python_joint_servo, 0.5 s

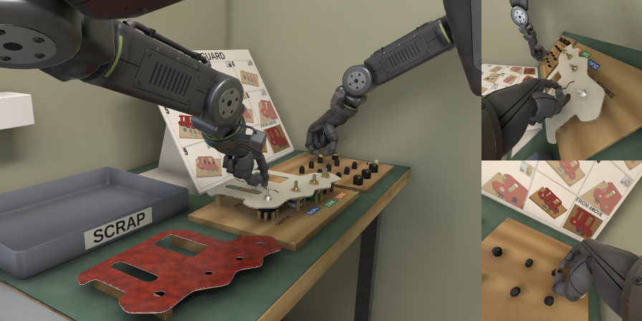R joints 82 41 -116 64 98 -30 19, 623 -283 9, -17 13 -98, 98 12 -15, 4, tips 14 26 91, 15 47 91, 6 38 52, -9 36 47, -18 35 43. L joints 72 43 -102 107 55 -32 9, 474 59 33, 14 1 -99, -39 92 -5, 0, tips 27 -66 80, 24 -96 100, 5 -33 54, -8 -32 50, -19 -32 46. Torso joints 792. Base. Camera -69 461 273, 78 -57 -26, -59 -81 1
right.servo_j([1.429, 0.723, -2.031, 1.116, 1.714, -0.517, 0.327])
right.gripper.move(0.004)
right.move_thumb(0.014, 0.026, 0.091)
right.move_index(0.015, 0.047, 0.091)
right.move_middle(0.006, 0.038, 0.052)
right.move_ring(-0.009, 0.036, 0.047)
right.move_little(-0.018, 0.035, 0.043)
left.servo_j([1.255, 0.747, -1.783, 1.872, 0.957, -0.563, 0.157])
left.gripper.move(0.000)
left.move_thumb(0.027, -0.066, 0.080)
left.move_index(0.024, -0.096, 0.100)
left.move_middle(0.005, -0.033, 0.054)
left.move_ring(-0.008, -0.032, 0.050)
left.move_little(-0.019, -0.032, 0.046)
torso.move(0.792)
base.move(0.000, 0.000, 0.000)

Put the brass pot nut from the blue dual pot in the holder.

right.servo_j([1.408, 0.709, -2.017, 1.084, 1.742, -0.519, 0.292])
right.gripper.move(0.006)
right.move_thumb(0.015, 0.024, 0.091)
right.move_index(0.015, 0.049, 0.092)
left.servo_j([1.261, 0.724, -1.800, 1.850, 0.968, -0.595, 0.146])
left.move_index(0.025, -0.071, 0.107)
left.move_ring(-0.008, -0.032, 0.049)
left.move_little(-0.018, -0.032, 0.046)
